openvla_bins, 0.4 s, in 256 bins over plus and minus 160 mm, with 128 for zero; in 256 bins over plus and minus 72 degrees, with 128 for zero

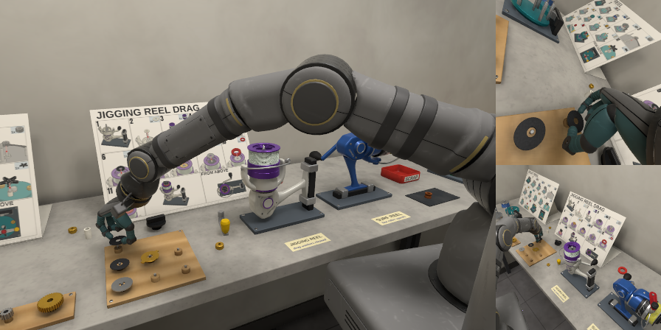R -269 159 648, 1 94 33, -90 -14 42, 17, tips 14 18 91, 15 58 92, 5 37 57. Base. Camera 390, -1 -95 -33

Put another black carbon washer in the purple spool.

173 80 133 127 132 130 43 128 128 128 128 128 128 128 128 128 128 128 128
